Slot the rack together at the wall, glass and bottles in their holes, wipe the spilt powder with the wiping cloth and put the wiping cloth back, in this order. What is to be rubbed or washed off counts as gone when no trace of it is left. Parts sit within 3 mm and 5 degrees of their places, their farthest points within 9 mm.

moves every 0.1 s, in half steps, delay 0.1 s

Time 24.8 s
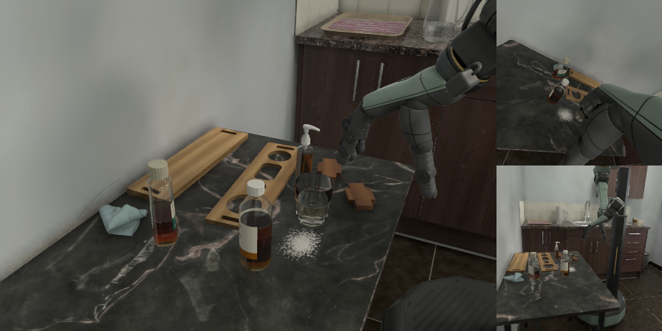C528 R546576388500600500434500575115t519487648i527625649m505626650r484626645e619542434

hold
Rm500498500
Ri497500500m500477498r500488501
Ri495500500m501448482r500451492
Ri493500499m502435455r502430465
Rm502452449r503439437
Rm502479463r504471444
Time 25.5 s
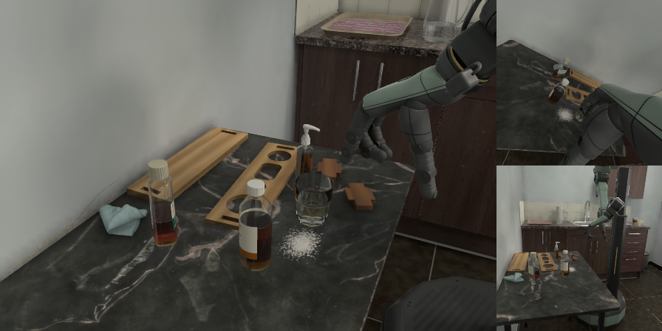C528 R546576388500600500434500575083t519487648i521622650m507558610r485555612e619542433

Rm501495485
Rm501498492r500500491
Ri499500500m500500494
R504504513501496499500t500503501i500497500
R509512536503488497500t500505501i500496500
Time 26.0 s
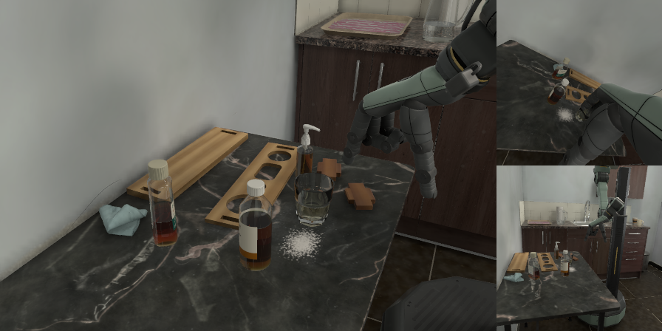C528 R546576389500600500433500574080t520487648i519620650m508553590r487548580e620543434

R516520560506480497500t500504501
R521524580507472499500t500504501
R525524587508466500500i500499500
R525520587508464500500t500506501i500494501m500500499r500500498
R522516584510464502500t500501500i499500500m500499500r500500499
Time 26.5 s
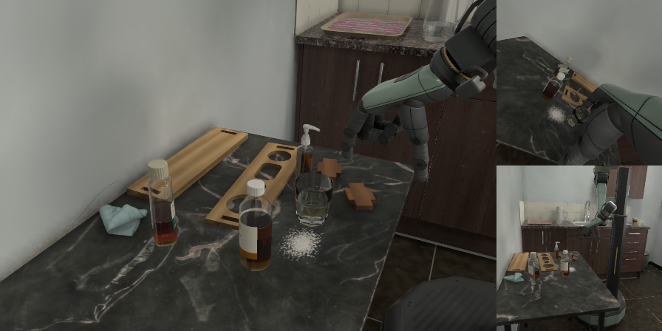C528 R552582410501600507415497553071t520494649i520615650m508553589r487548580e632556454

R518514580510464502500i500501500
R517510575508466503500t500503501i500497501m500500499r500500499
R515506571508466503500t500510502i501489502m500500496r500500496
R513504568507464502500t500513502i501486502
R510504565507464502500t500513502i501487501m500500496r500500496
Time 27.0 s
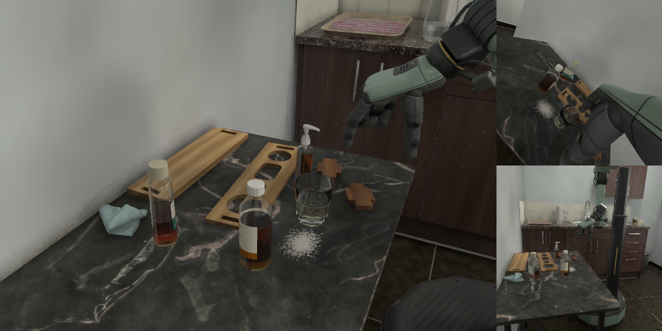C528 R556584431495599514403492521057t520503651i520605652m508552586r487548576e647563474

R507502562508464503500t500510501i500491500m500500496r500500497
R506502561510464502500t500505500i500497500m500500496r500500497
R504502560510466502500t500486497i499518498m500500506r500500506
R504502557508466503500m500500507
R502502554508466503500
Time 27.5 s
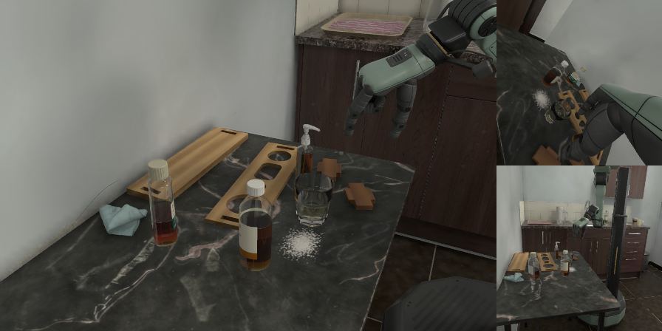C528 R557584447488597519401490486062t520501650i520612651m508552588r487548578e661564486

R500504552508464503500
R499506551511464503500
R499506551513466505500
R497508549513466505500
R497512547513466505500
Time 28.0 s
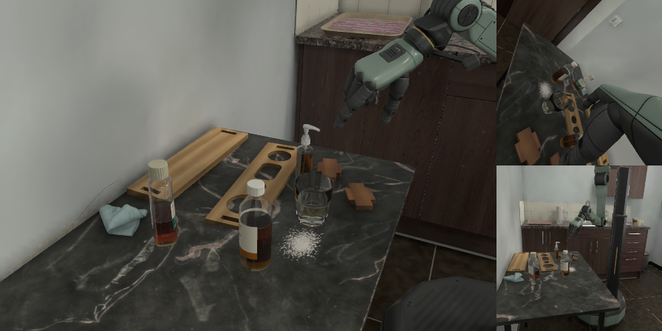C528 R557586462477595523412490453069t520496649i519616650m508552589r487548580e672563488

R495514544513466507500
R495516544513466507500
R495520544514468506500
R493524542514468509500
R493532542515468510500
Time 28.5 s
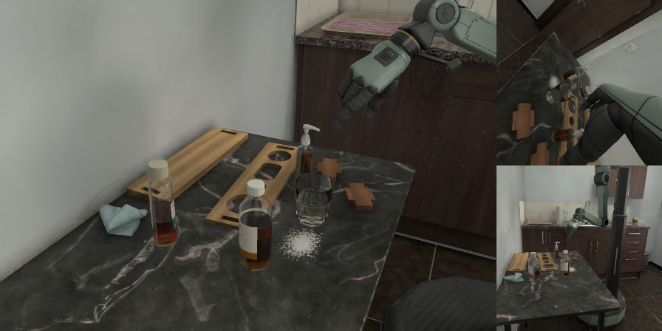C528 R555590474463590524432492427069t520496649i519616650m508552589r487548580e676563484

R495536541515468513500
R493542539515468513500
R495550538515470513500
R493558537515470516500
R495566535514472517500
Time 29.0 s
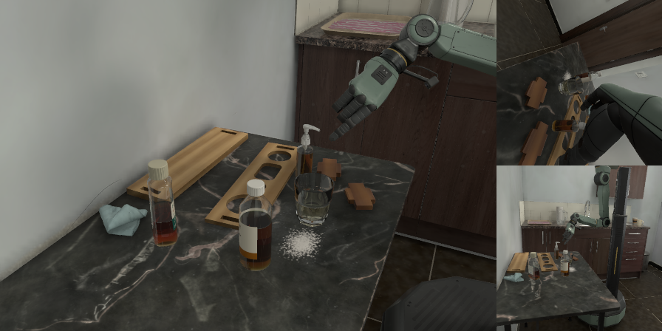C528 R552603484445580522458496409069t520496649i519616650m508552589r487548580e676563479

R496574531512472519500
R498584527511474517500
R500580520508478514500
R500562511505486509500
R500536506504492504500
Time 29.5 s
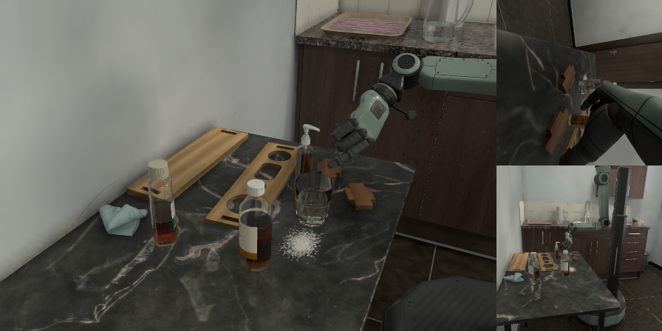C528 R551623490430570515478499402069t520496649i519616650m508552589r487548580e671563478

R501514501
hold
hold
hold
R497514500
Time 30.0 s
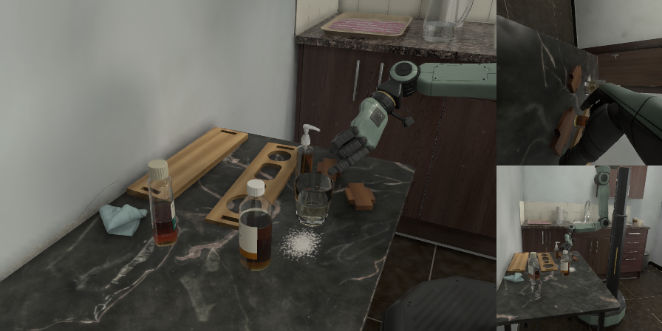C528 R551625491429569514480500402069t520496649i519616650m508552589r487548580e671563478

R496528501
R497528500
R500522500
R501512499
hold
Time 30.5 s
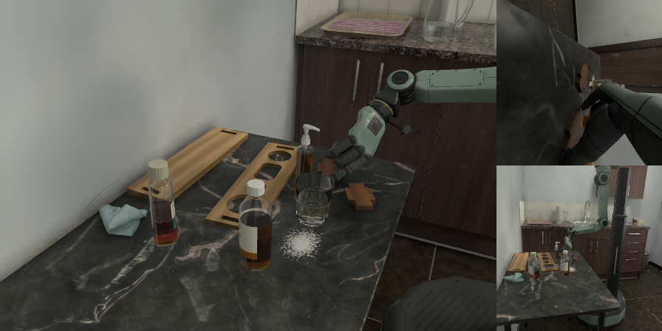C528 R550631491429569515480500402069t520496649i519616650m508552589r487548580e669564479

hold
R500500500
Rt500501500
Rt500504500i500496500
hold
Rt500504500
Rt500504500i500497500
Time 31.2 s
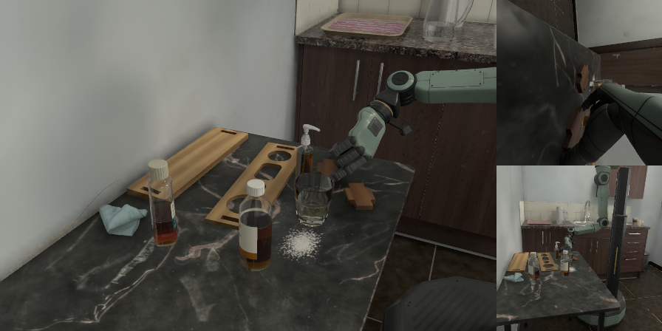C528 R550631491429569515480500402064t520499649i520613650m508552589r487548580e669564479

Rt500512501i501488501m500500499r500500498
Rt501527500i502473500m500500496r500500496
Rt502540498i503460498
Rm500500496r500500496
Rt502541496i503460496m500500496r500500497
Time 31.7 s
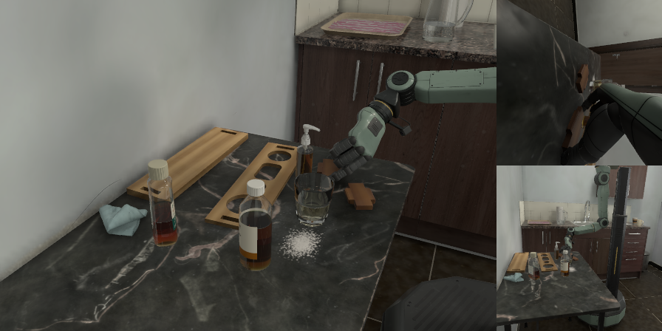C528 R550631490429569515480500402060t520502649i520610650m508552586r487549576e669564479

Rm500500496r500500497
Rm500500496r500500497
hold
Rm500500496r500501497
R500498500
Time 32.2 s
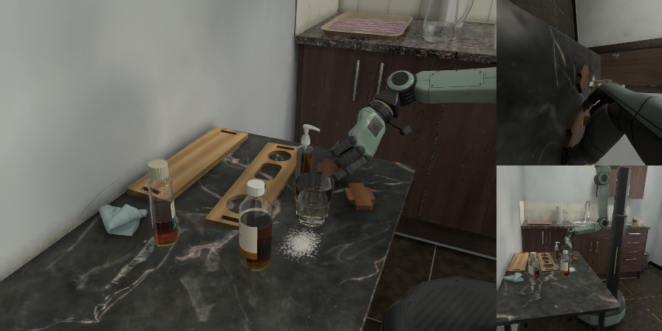C528 R550631490429569515480500402060t520502649i520610650m508553580r487549572e669564479

R500492500m500501497r500501497
R500476503
R500458511499498499500m500501498r499501498
R498440532497498497500
R493430554497498494500
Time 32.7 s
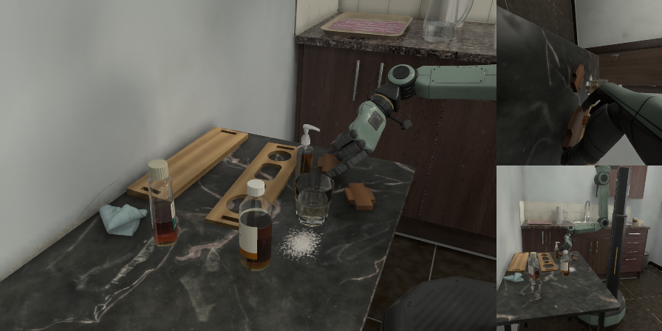C528 R551624492430570513481500402061t520502649i520610650m508554576r486550568e668564479

R486422563496500493500r500501499
R479418562493504490500
R470416553489510486500
R461416540486516486500
R456430517486524486500
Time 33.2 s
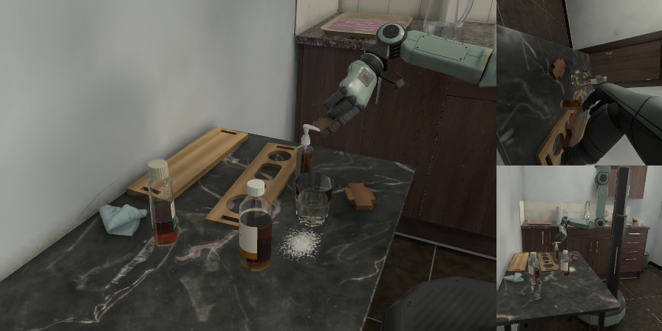C528 R545600508438578511474493404061t520502649i520610650m508554576r486551567e655564486

R452450496485528487500
R450472482486530488500
R450488473489532491500
R450504471492534494500
R451516472494534497500
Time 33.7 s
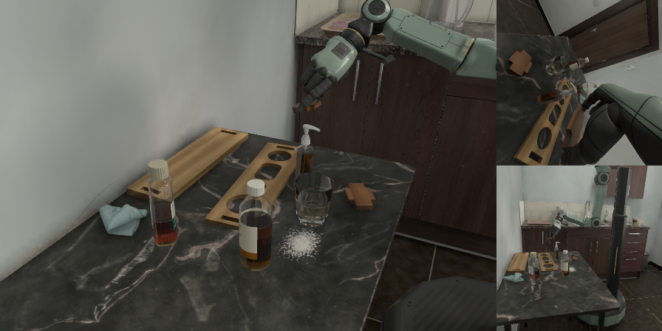C528 R533593505450585517449487415061t520502649i520610650m508554575r486551567e649564488

R451526480496534498500
R454530489499532499500
R463524499499524499500
R472516505497516500500
R486510505
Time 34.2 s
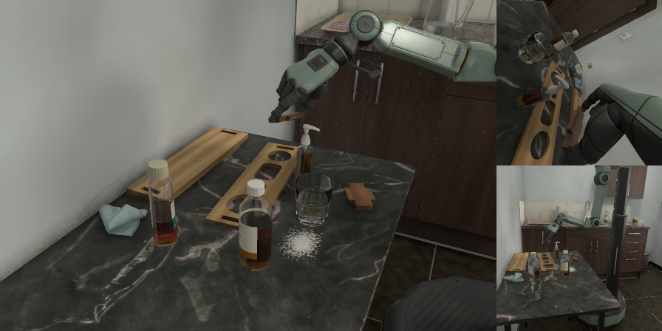C528 R521600502459587526427487433061t520502649i520610650m508554575r486551567e645564488

hold
hold
hold
hold
R500500503
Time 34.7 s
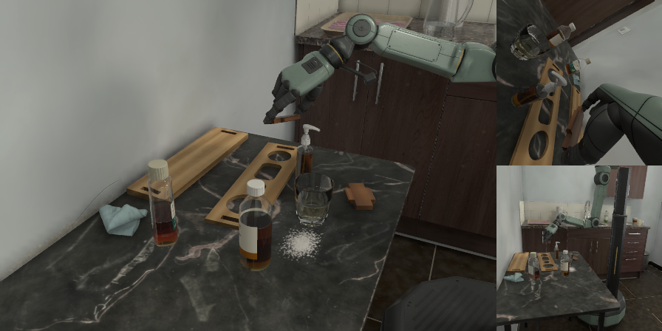C528 R520600502459587527426486434061t520502649i520610650m508554576r486551567e645564488

R500500503500502500500t503541497 B500500501
hold
R500500500 B499500502
R498500504 B499500503
R500500506 B499500504
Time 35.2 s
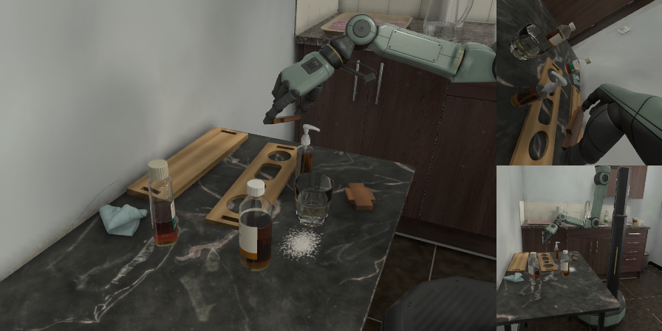C528 R520601502459587527426486434061t520502649i520610650m508554575r486551567e645563488

R500500506 B499500504
R501500507 B499500505
R501498510500502500500 B499500505
R500498511 B499500506
R500500514500502500500 B499500506
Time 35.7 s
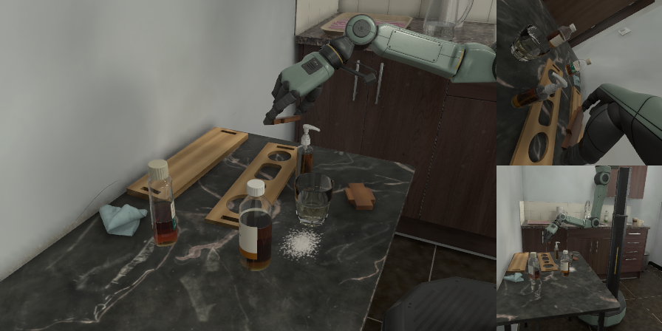C528 R520600501459587526427486433061t520502649i520609650m508554575r486551567e644563487

R500500514500502500500 B499500507
R500498514500504500500 B498500507
R501498516 B498500508
R501500518500502500500 B498500509
R500500520500504500500 B498500509
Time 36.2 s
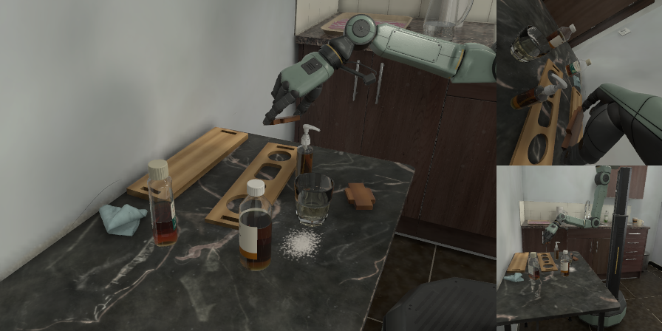C528 R519600501459587526427486433061t520502649i520609650m508554575r486551567e644563486

R501500521 B498500509
R502500523501504501500 B498500510
R501500524500504500500 B497500511
R501500524501504499500 B497500511
R501498524501504499500 B497500512
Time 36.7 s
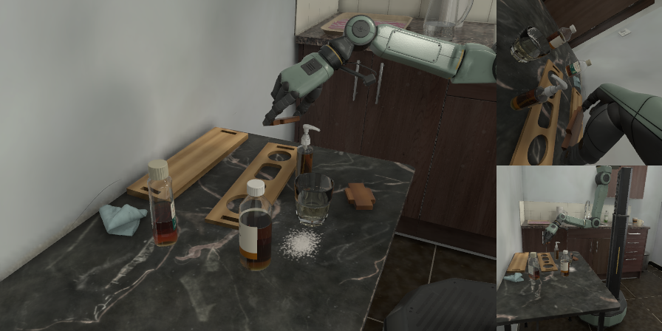C528 R519600500459587526427486433061t520502649i520609650m508554576r486551567e644563485

R502500526500504500500 B497500512
R501500530500506500500 B497500513
R502500531500506500500 B497500513
R501500530500506500500 B497500514
R502500531 B497500514
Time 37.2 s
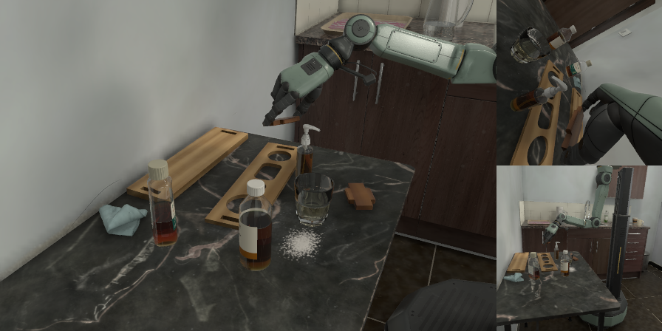C528 R519601499459588526427486433061t520502649i520609650m508554576r486551567e643563484

R502498534501506501500 B497500515
R501498535501506501500 B496500515
R501500535500506500500 B496500516
R501500535500506500500 B496500516
R501500538501506499500 B497500517
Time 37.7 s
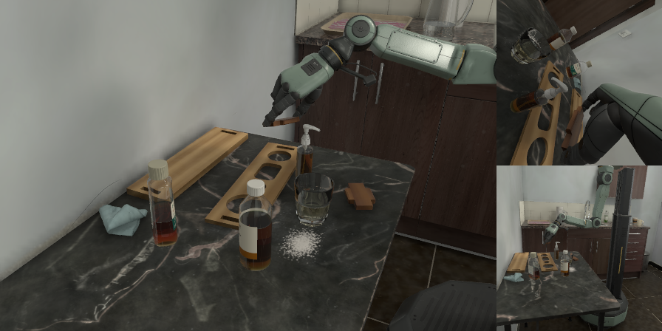C528 R519601498459587526428486432061t520502649i520609650m508554575r486551567e643563482

R500500541501508499500 B496500517
R502500542500508500500 B496500518
R503500541500506500500 B496500518
R503498541500506500500 B496500518
R502500542500508500500 B495500518
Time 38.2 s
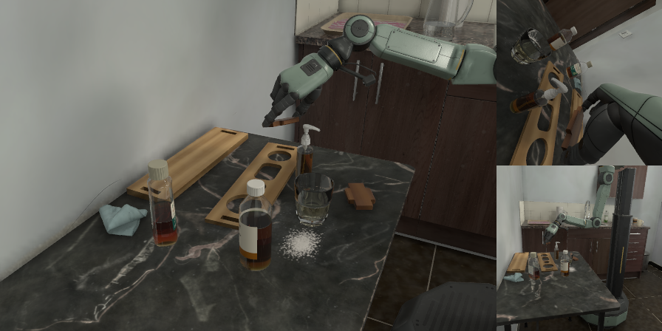C528 R519600498459587525428486432061t520502649i520609650m508554575r486551567e642562481

R502500545500508500500 B495500519
R500498544500508500500 B496500520
R500498544503508500500 B496500520
R500500547503508500500 B495500520
R502500548500508500500 B495500521
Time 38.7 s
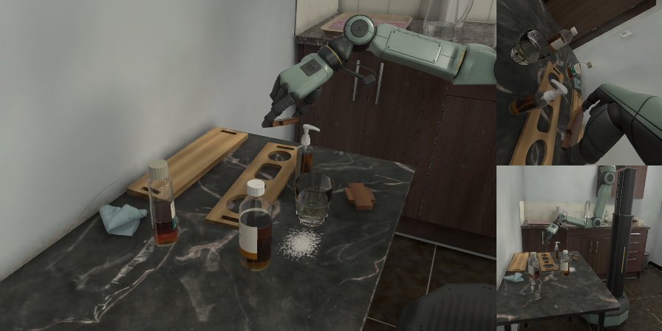C528 R518601497459587526428486432061t520502649i520609650m508554575r486551567e642562479

R503500550500508500500 B495500521
R503500550500508500500 B495500521
R502500551500510500500 B495500522
R502500551501510499500 B495500522
R503500552501508499500 B495500522
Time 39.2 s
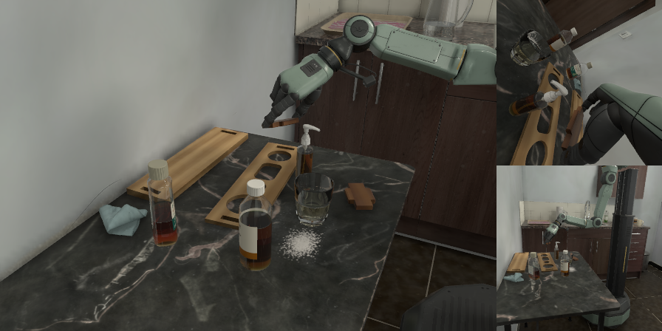C528 R518601497459587526428486432061t520502649i520609650m508554575r486551567e641561477

R502498554500508500500 B495500522
R502498554500510500500 B495500523
R502500554501510501500 B495500523
R502500554501510501500 B495500524
R503500555500510500500 B494500524
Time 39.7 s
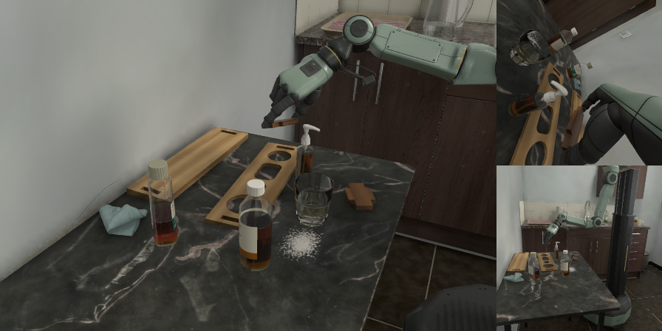C528 R518601496458587526428486432061t520502649i520609650m508554576r486551567e641561476

R501498557501510499500 B494500524
R501498557501510499500 B494500523
R503500558500510500500 B495500524
R503502558500510500500 B495500524
R501500557500508500500 B494500525
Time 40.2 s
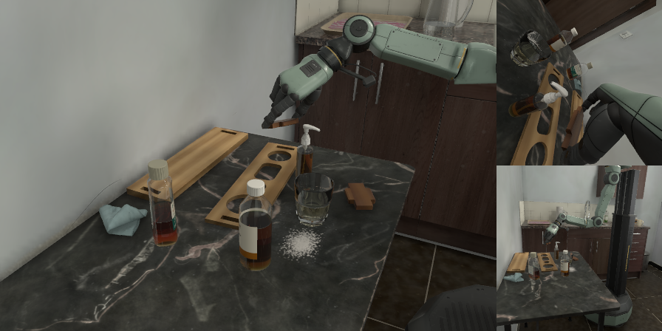C528 R518601496459587525428486432061t520502649i520609650m508554575r486551567e640560475

R503498558500508500500 B494500525
R504498560503510500500 B494500525
R501500559503512500500 B494500524
R501500559500510500500 B494500525
R503500561500510500500 B495500525
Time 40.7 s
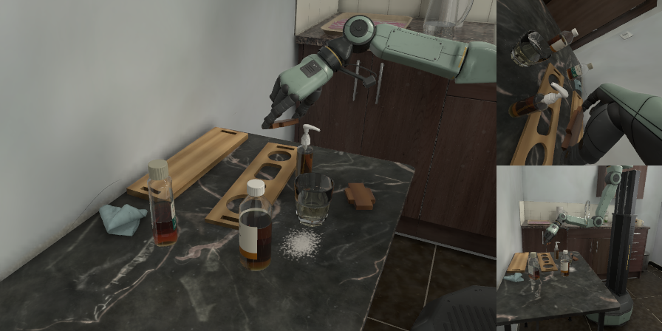C528 R518601496458587525429486431061t520502649i520609650m508554576r486551567e640559474

R501500559500510500500 B495500525
R501498559500510500500 B494500525
R503498561500510500500 B494500525
R503498561501510499500 B494500525
R501500559503512500500 B494500526
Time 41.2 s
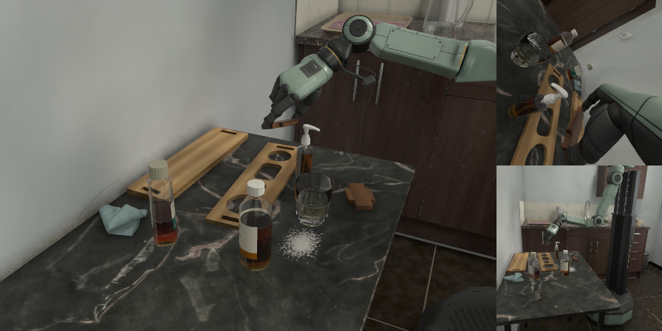C528 R518600495459587525429486431061t520502649i520609650m508554575r486551567e640557473

R501502559501512501500 B494500526
R503500558500510500500 B494500525
R503498561500510500500 B494500525
R503498564500510500500 B494500525
R503500561500510500500 B494500525
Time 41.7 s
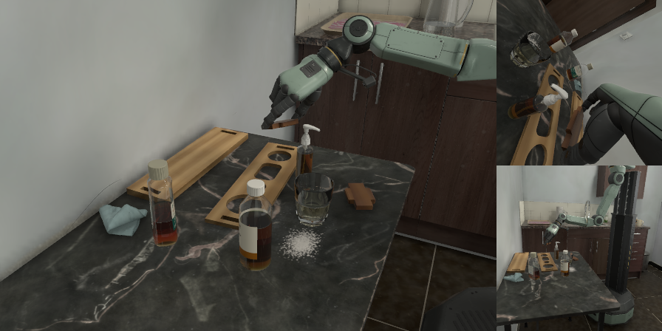C528 R518600495458587525429486431061t520502649i520609650m508554575r486551567e640556472

R503500561501510499500 B494500525
R503500561501510499500 B494500526
R501498559501510501500 B494500525
R503500561501512501500 B494500525
R503500561500512500500 B495500525
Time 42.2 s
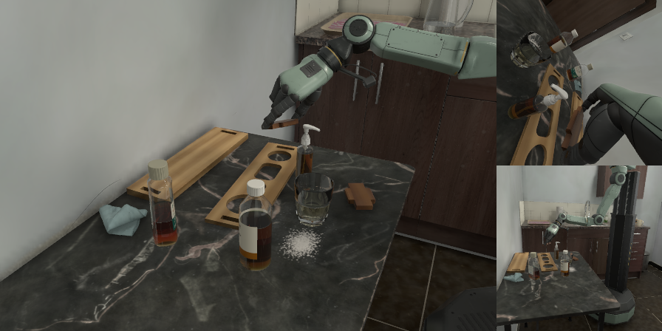C528 R518601495458587525429486431061t520502649i520609650m508554576r486551567e640554472

R501498559500510500500 B495500525
R501500559501510499500 B494500524
R503500561501510499500 B494500524
R504498560500510500500 B494500524
R503500558500510500500 B495500524
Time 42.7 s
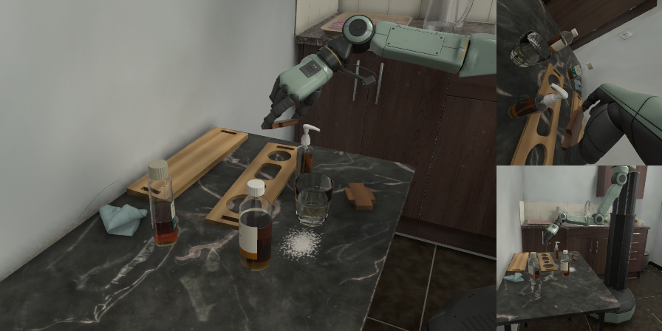C528 R518600495459587525429486431061t520502649i520609650m508554575r486551567e640553472

R501500557500510500500 B495500524
R501500557500510500500 B494500524
R503500558501510501500 B494500523
R504496560501510501500 B495500523
R503498555501510499500 B495500523
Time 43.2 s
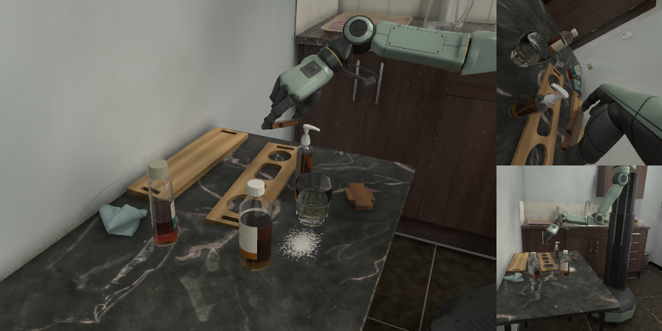C528 R518600495458587525429486432061t520502649i520609650m508554575r486551567e640551473

R500500555501508499500 B495500522
R502500554500508500500 B495500522
R503500555500510500500 B495500522
R503498552500510500500 B494500522
R503498552500508500500 B495500521
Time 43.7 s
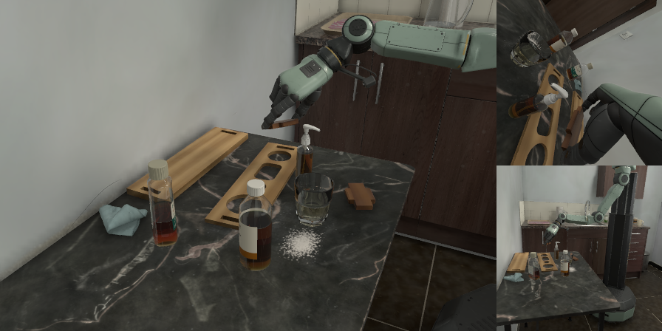C528 R518600495459588525428486432061t520502649i520609650m508554575r486551567e640549473

R503500552500508500500 B495500521
R502500554501510501500 B495500521
R502500551503510500500 B495500521
R503498550501508499500 B496500520
R503498550500508500500 B496500519
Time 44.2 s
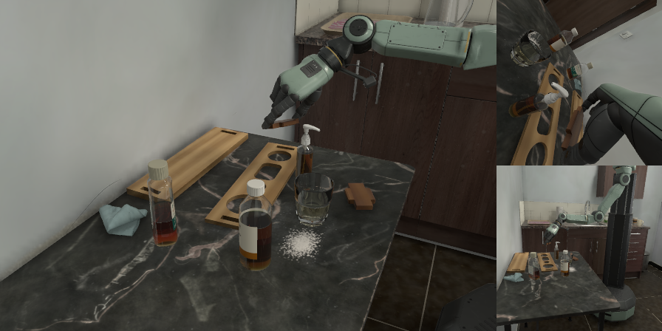C528 R518600496459587526428486432061t520502649i520609650m508554575r486551567e640547474

R503502550500508500500 B495500519
R502500548500508500500 B495500519
R502498545500508500500 B496500519
R503498544500508500500 B496500518
R502500545500508500500 B496500518
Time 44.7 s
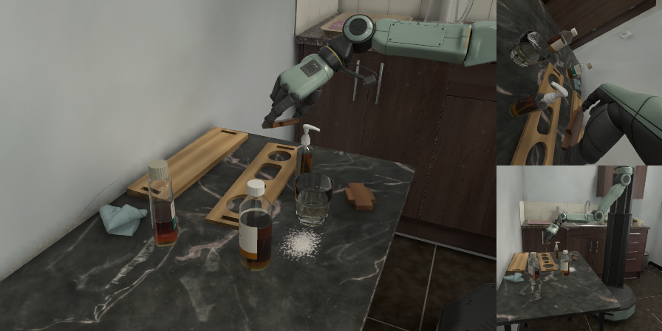C528 R518600497459587526428486432061t520502649i520609650m508554575r486551567e641545474

R502500545500508500500 B496500517
R503500544500508500500 B496500517
R503498541501506501500 B496500516
R502498540503506500500 B496500516
R502500540501508499500 B496500515
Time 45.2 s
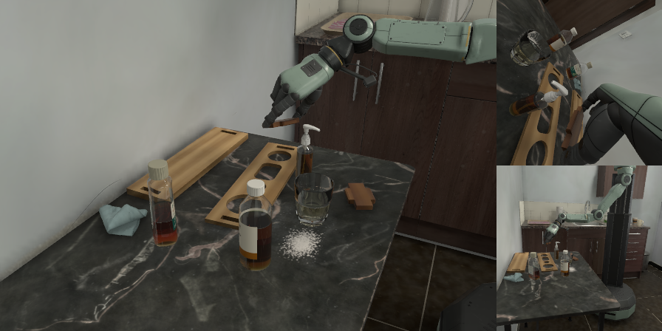C528 R519600497459587526428486432061t520502649i520609650m508554575r486551567e641543475

R503500538500506500500 B496500515
R502500537500506500500 B497500515
R502500537500506500500 B497500514
R501498535500506500500 B497500513
R502498534500506500500 B497500513
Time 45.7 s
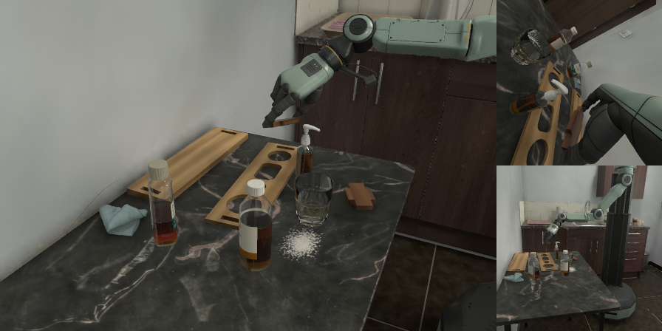C528 R519600498459587526428486432061t520502649i520609650m508554576r486551567e641541476

R503500533500506500500 B497500513
R502500531500506500500 B497500512
R502498531 B497500511
R502500531500504500500t502541497 B498500510
R502500528500506500500 B498500510
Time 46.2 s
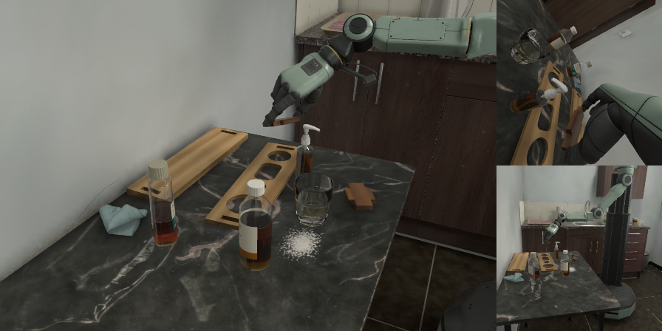C528 R519601499459587526427486433061t520502649i520609650m508554575r486551567e641540477

R501498524 B498500510
R502498523500504500500 B498500510
R502500526500504500500 B498500509
R502502523500504500500 B498500508
R501500521500504500500 B498500507
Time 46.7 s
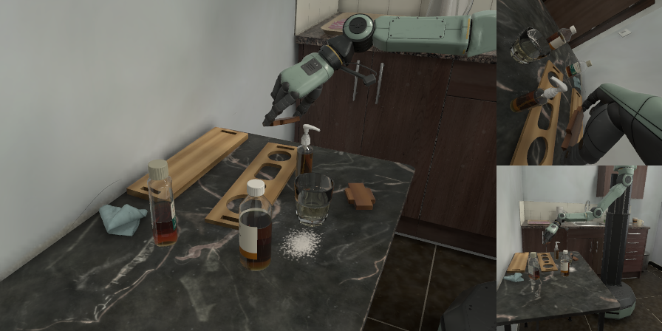C528 R519601499459587526427486433061t520502649i520609650m508554576r486551567e641538478

R502498520 B498500507
R502498520503504500500 B498500506
R501500518 B499500506
R501500516500502500500 B499500505
R501498513 B499500504
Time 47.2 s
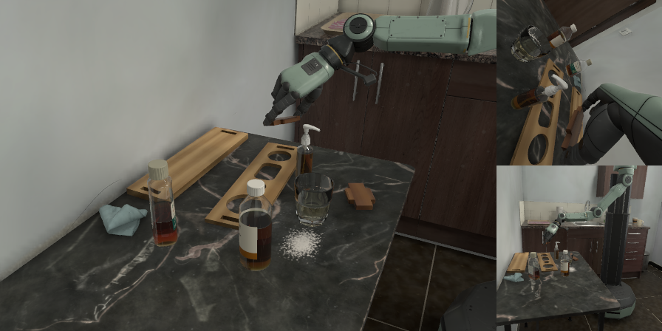C528 R519600500459587527427486433061t520502649i520609650m508554575r486551567e641538478

R501500513500502500500 B499500504
R501500513500504500500 B499500504
R501498510 B499500503
R501498507 B500500502
R501500507
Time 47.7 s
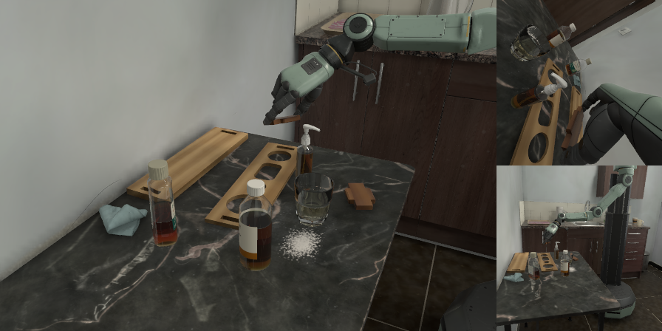C528 R519600501459587527427486434061t520502649i520609650m508554575r486551567e641537479

R501500507 B500500501
R500500506500502500500
R501500504
R504500504
R504500502 B501500499
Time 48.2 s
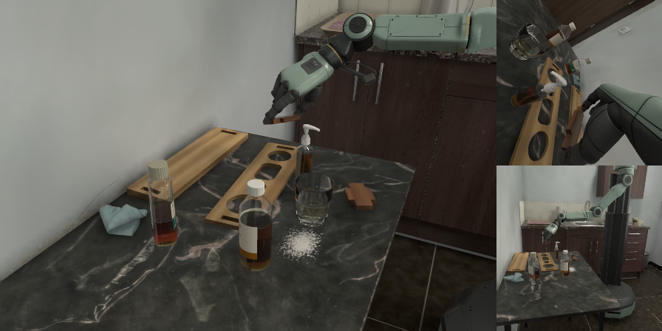C528 R520601502460587527426486434061t520502649i520609650m508554575r486551567e641537479

R504500502 B502500499
R503498503 B503500498
R503498503 B503500498
R504500502 B503500498
R507500502 B504500498
